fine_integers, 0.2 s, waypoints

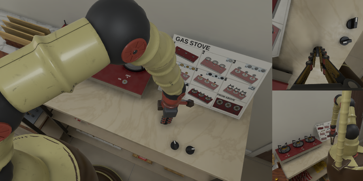R 491 -307 902, 0 0 -100, -92 -39 0, 11. Base. Camera 111 -328 1790, 46 20 -87, 38 -92 -1
49142,-30650,90228,26183,-17293,43,1074,0,0,0

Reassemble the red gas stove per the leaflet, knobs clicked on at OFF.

49586,-29160,91760,25160,-18749,22,5,-5,1,0
